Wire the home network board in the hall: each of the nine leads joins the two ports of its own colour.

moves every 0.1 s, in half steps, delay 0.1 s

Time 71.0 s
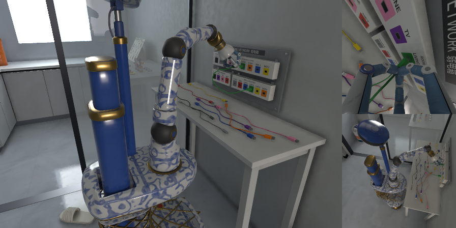C523 R591555548567572518565454440001t500491633i504503631m492506633e504524470

R514502505
R514502505
R516502504
R517502504
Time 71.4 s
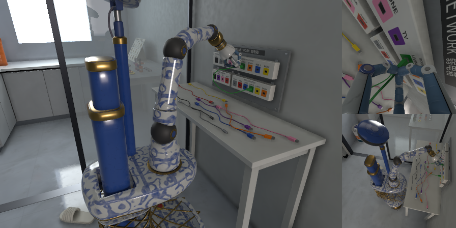C523 R592555549567572518565454440001t500490633i504503630m491506633e505524471

R519504503
R522506505
R520504505
R522504507
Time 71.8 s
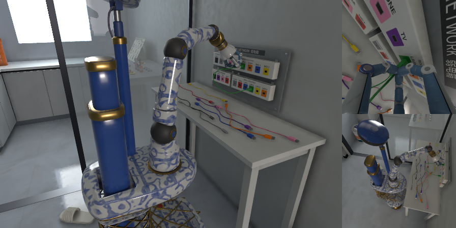C523 R594555549567572518565454440001t500490633i504502630m491505633e506524472

hold
R520504505
R511502503
R504502501
R502502500
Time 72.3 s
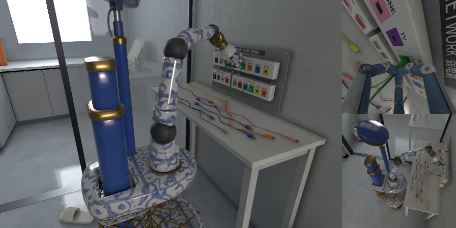C523 R594555549567572518565454440001t500489633i504502630m491505633e506524472

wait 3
R502500500t500506495i496498496m508495493
Rt500500498i503502500m502499497
R500500498t500496499i508504502m497501499
R486496493498500500500t500495500i508505503m496502500
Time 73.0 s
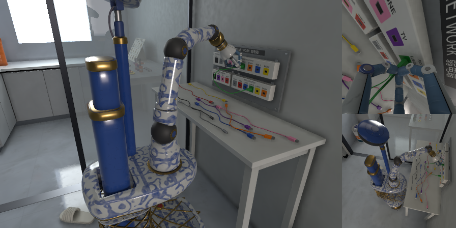C523 R593555549567572518565454440001t500490633i504503630m491506633e505524472

R466490488494496500500t500495501m495502501
R441490480478482495500t500498500m498501500
R421494474461468493500m499500500
R417504475449458492500
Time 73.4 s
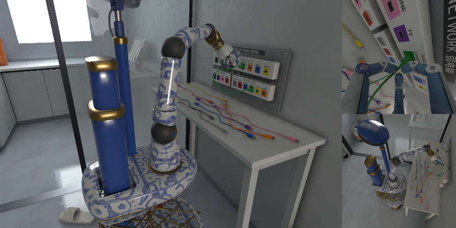C523 R587554547568572516568449447014t500485633i512507633m487507633e502523468

R423514482441454494500
R427526489437454497500
R424536494436454502500
R423544499437454503500
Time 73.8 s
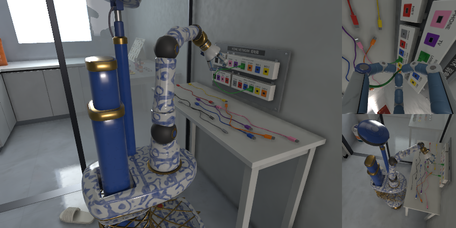C523 R570556542567574509574433495014t500485632i512508633m487507632e496522462

R426548502437454503500
R434548506437452505500
R445546510440452507500
R459540510446458507500
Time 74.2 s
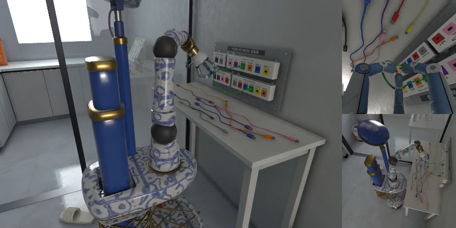C523 R554566542565576498567445550014t500485632i512508633m487507632e495522464

R473530509456466507500
R485520506468476506500
R493512504480486503500
R497506503490492502500
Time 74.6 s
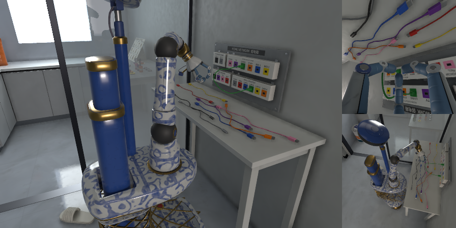C523 R548573543563577489551469580014t500485632i512508633m487507632e497523469

R498502500494496501500
R500500500498500500500
hold
hold
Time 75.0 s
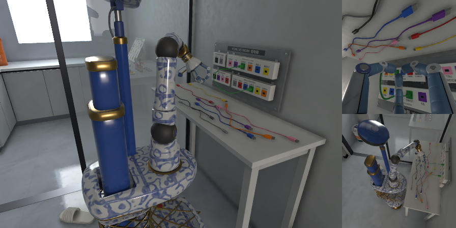C523 R547574544563577487549474583014t500485632i512508633m487507632e497523471

hold
B502497500
B507488501
B511479502
B511479502
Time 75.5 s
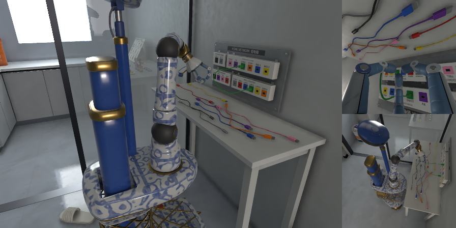C523 R549574543563576487549474583014t500485632i512508633m487507632e499523470

hold
hold
hold
hold
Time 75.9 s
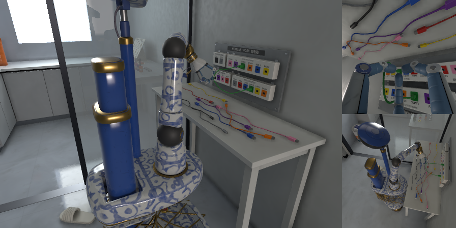C523 R554574539563577488549474583014t500485632i512508633m487507632e504523466

hold
hold
R503502503494492501500
R508508508484484504500
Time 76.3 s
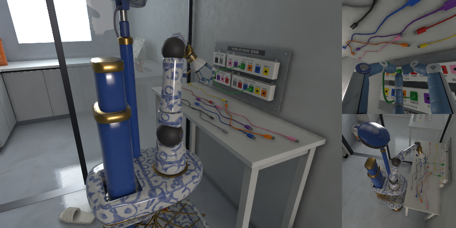C523 R553574539563577488548474584014t500485632i512508633m487507632e504523466

R515518519471470509500
R522524530460460514500
R530530536455454518500
R533536541453452518500
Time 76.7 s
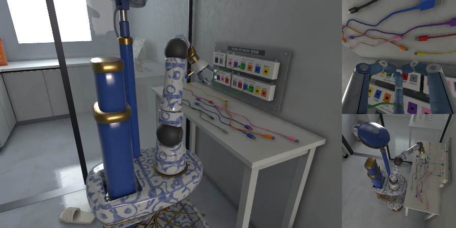C523 R557578544560578484527498596014t500485632i512508633m487507632e506525472

R536538545452452520500
R536540547452452522500
R535542549454450524500
R535542551454450524500
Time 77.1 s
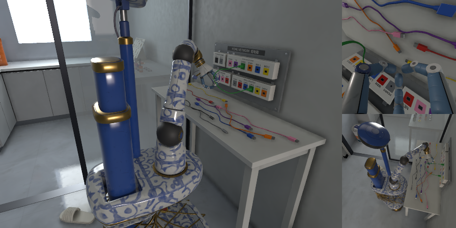C523 R564586553554581476490534593014t500485632i512508633m487507632e514532486

R538546552454452524500
R536546553454454524500
R528540545460458520500
R518532532467464517500
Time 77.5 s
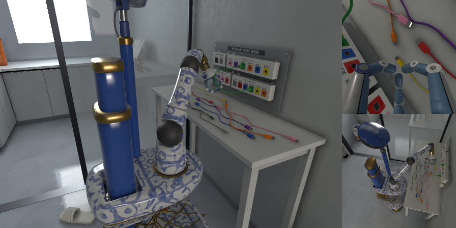C523 R572596564549581467453556568014t500485632i512508633m487507632e523546503

R509518518476474510500
R504508507485482506500
R500502502493490504500
R500500500
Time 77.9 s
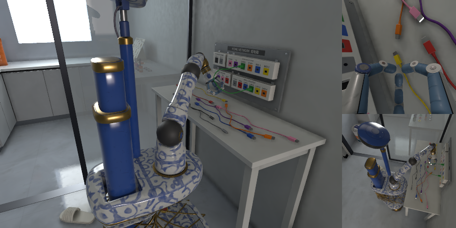C523 R573599567549579463438561549014t500485632i512508633m487507632e525555511

hold
hold
R508506498t500497500i503501500m498502500
R516514498500498500500i504502500m497502500
R522522499
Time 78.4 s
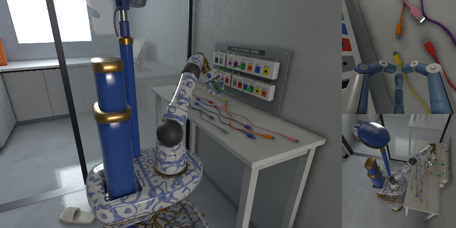C523 R574600567549579463437561548015t500484632i513508633m487507632e525556511

R524526498500498500500
R522526499
R518522498
R512520497
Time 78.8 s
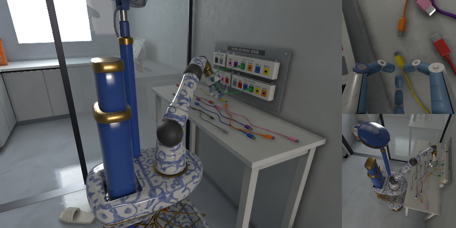C523 R579605567549579463437561547021t500482632i516509633m484509633e527557511

R505520497
R503516495
R504510491
hold
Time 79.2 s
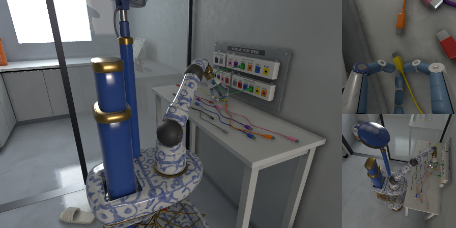C523 R580609566549579463437561547021t500482632i516509633m484509632e529557511

R503504495
hold
Rm500501500
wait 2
R502506500t500505501i496498501m504499501
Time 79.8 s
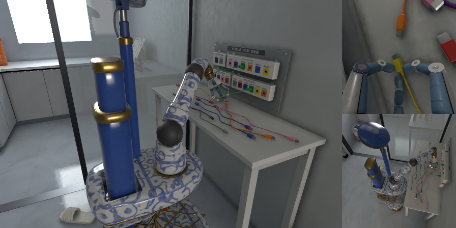C523 R580610565549579463437561548020t500482632i515508632m484508632e529555510

R502508500
R502510500t500505500m504498500
R502510500t500505500i495499500m505499500
Rt500505500i499502500m501501500
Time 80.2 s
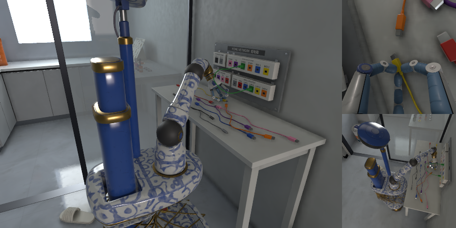C523 R580610566549579464437561548012t500487633i513505633m486505633e529555510

Rt500501499i497501499m503501499
Rt500504497i493498496m506498496
hold
R502506500
R504502499
R504494499
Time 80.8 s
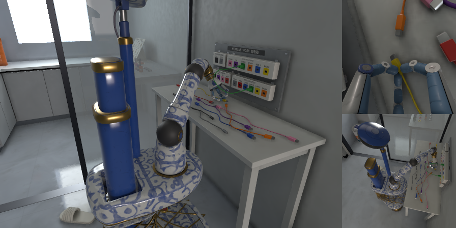C523 R580610566549579463437561548009t500490631i512505632m487505632e529556510

R502486500t500502499i492498496m507498496
R493476496t500502499m507498496
R484472494t500502499i494498496m507498496
R486476493t500502499i493498496m508498496
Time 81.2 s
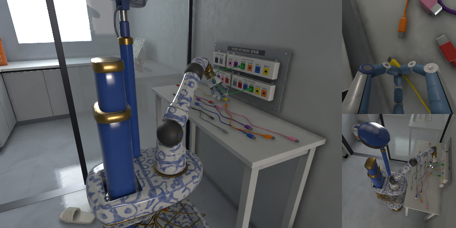C523 R580607565549579463437561547004t500492630i510504631m489504632e528555509

R491484496t500502499i492497495m508498495
R496492499t500502499m509497495
Rt500503498i491497494m510497493
Ri490497494
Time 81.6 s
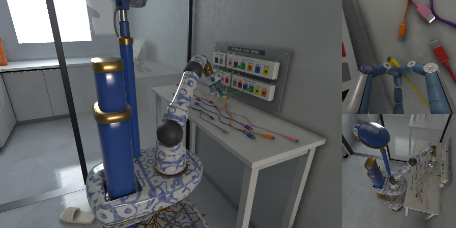C523 R578604564549579463437561547003t500493629i510503631m489503632e527553508

hold
Rt500501500i493499496m507499496
R500506498t500503498i490497493m510497493
R500514498
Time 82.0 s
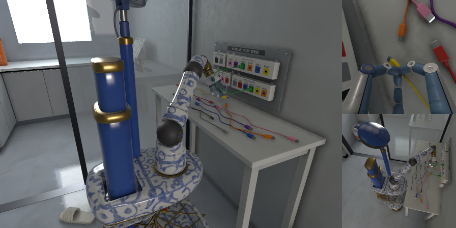C523 R578604564549579463437561547003t500493630i510503631m489503632e527553508

R500524500
R500530500
R500524500
R500514500
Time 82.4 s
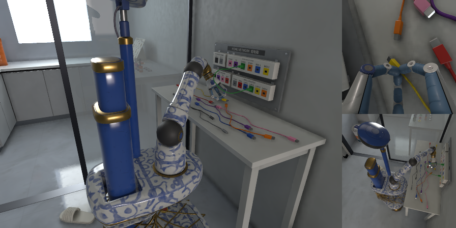C523 R578609564549579463437561547003t500494629i510503631m489503632e527553508

hold
hold
hold
Rt500501499i494498496m506498496
Rt500501500i499500500m501500500
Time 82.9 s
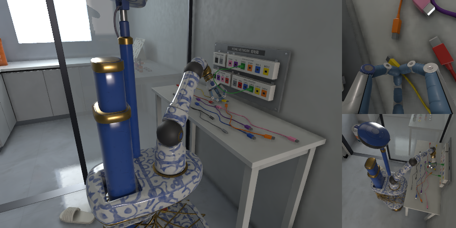C523 R578610564549579463437561547002t500494629i510503631m489503632e528553508

Rt500499500i501500500m499500500
Rt500498500i502501500m498501500
Rt500497500
Rt500497500i503502500m497502500
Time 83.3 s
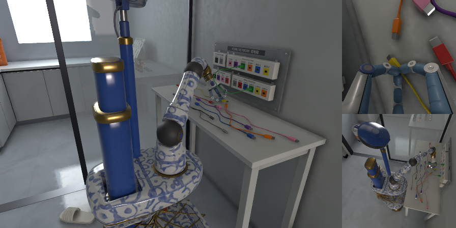C523 R578610564549579463437561547005t500492630i511503631m488503632e528553508

Rt500492501i506504500m494504500
Rt500492502i506505501m495505501
Rt500493502i505506502m495506501
Ri504506502m497506501
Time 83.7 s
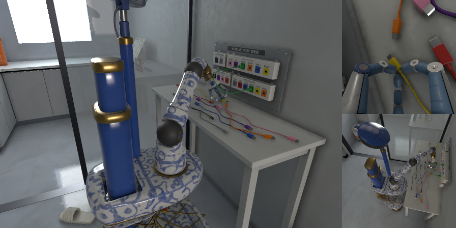C523 R578610564549579463437561547017t500484631i515506631m484506632e528553508

Rt500498501i504506502m497506501
Ri503506502m498506502
hold
Ri502505502
hold
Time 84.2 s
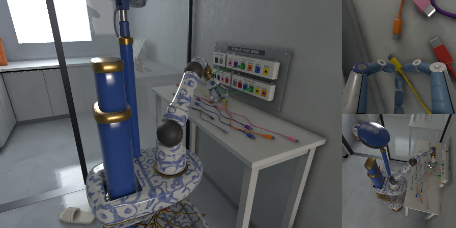C523 R578609564549579463437561548024t500481632i517510632m482510632e528553508

Ri502505502
hold
Ri502505502
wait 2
R502496500i501504502m500504502
R503490497
R506490492
R510496491i499498499m501497499
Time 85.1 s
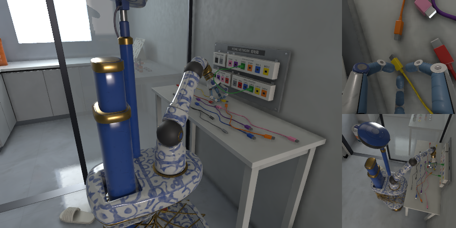C523 R578608564549579463437561547027t500481632i518513634m482514634e528553508

R507506494i498496499
R503514497m501496498
R500512498i499498499m501498499
hold
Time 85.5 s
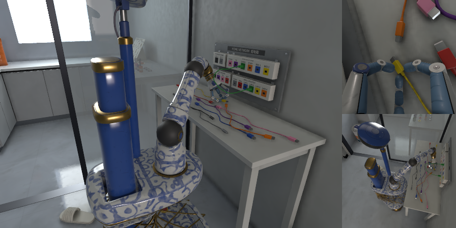C523 R579609563549579463437561548023t500481632i517509633m483510633e528552507

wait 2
R500508502t500504500i496499500m505499500
R499510502
Rt500504500m505499500
R500510500t500504500i495500500m505499500
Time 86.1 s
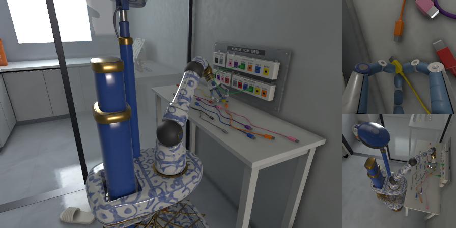C523 R579610563549579464437561548017t500484632i515506632m485507632e528552507

Ri496500501m505500501
Rt500504500i496500501m505500501
Rt500499500i495500501m500502500
Rt500502498i496501498m505500497
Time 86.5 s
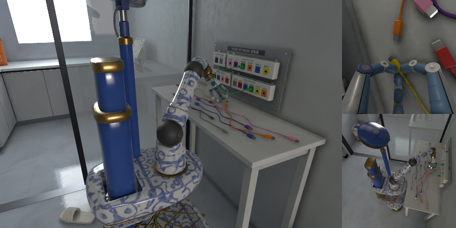C523 R579610563549579464437561548010t500487633i512504633m488504633e528552507

R502506500t500503498i495500497m506499496
R502502501t500504498
R502494500i495500497m506499497
R500486500i494499497m507499497
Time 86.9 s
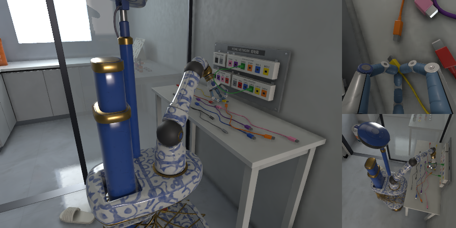C523 R579610563549579463437561548007t500489631i511504632m489504632e528552507

R493476496t500502500i495498497m506498497
R486472493t500503499i494498497m506498497
R486476493t500503499i493497496m507498496
R491484496t500504498i492497495m508497495
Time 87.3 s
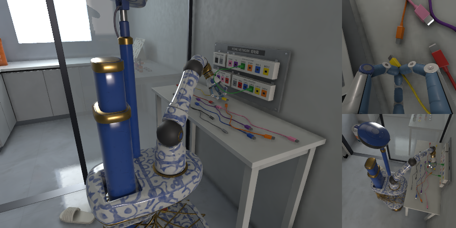C523 R577605562549579463437561547003t500492630i509504631m491504632e527551506

R498490499i491496494m509497494
R500496498t500504498m510496494
Rt500504498i490495493m510496493
R500500500i489495493
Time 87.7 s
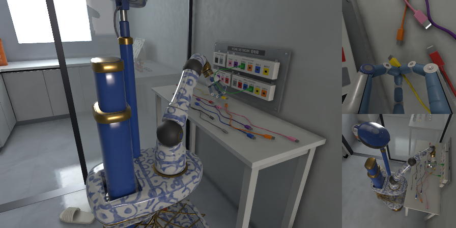C523 R576604562549579463437561547002t500493630i509504632m491503632e526550505

Rt500505498m511495492
Ri489495492
R495498497500498500500
R483490488500492500500
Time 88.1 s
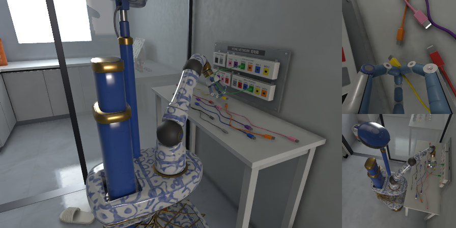C523 R576604562549579463437561547001t500494630i509504632m491504633e526550506

R465478476501484504500
R440462457501472506500
R420450438502464508500
R414444421500458508500
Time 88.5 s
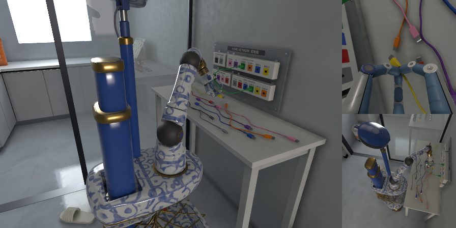C523 R567598555552580472429559537001t500494630i509504632m491504633e522540496

R423448408498454507500
R445454394495452503500
R475460385493454498500
R516468385492454494500
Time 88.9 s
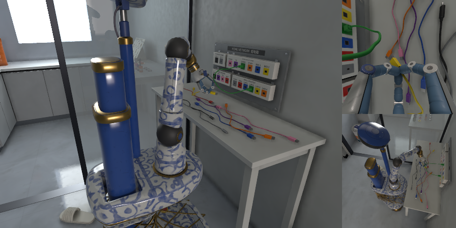C523 R553588535557582490419558510001t500494630i509504632m491504633e507524467

R556474393493454489500
R588482414494454485500
R606488438496456483500
R621496465498456482500
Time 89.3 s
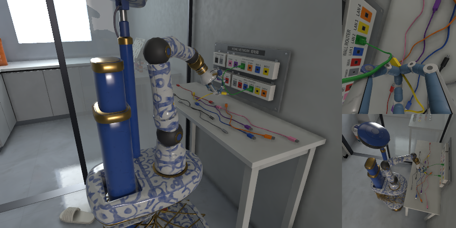C523 R567583515565576508426565481001t500494630i509504632m491504633e489522441

R625502487500456484500
R613504505500464485500
R592502514501476489500
R562500517500488494500
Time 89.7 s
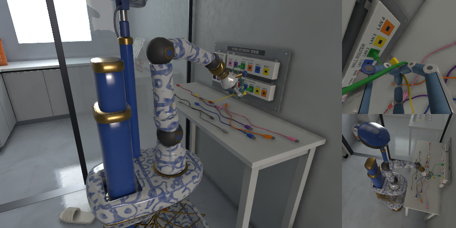C523 R591583514567569526441572462001t500494630i509504632m491504633e492522440

R541500514
R521500509501498498500
R509500504
R502498501
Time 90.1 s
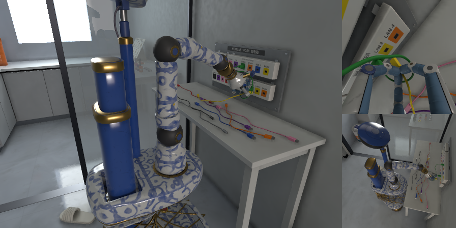C523 R599583516568568529445573460001t500494630i509504632m491504633e497521445

hold
hold
hold
hold
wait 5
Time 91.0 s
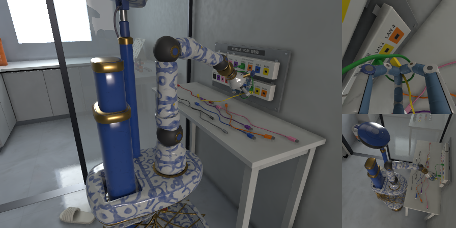C523 R599583516568567530445573460001t500494630i509504632m491503633e497521445

hold
R500500500
hold
hold
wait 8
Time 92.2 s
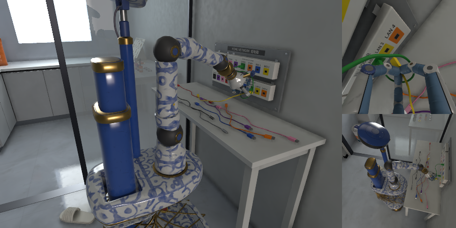C523 R599583516568567530445573460001t500494630i509504632m491503633e497521445

hold
hold
hold
hold
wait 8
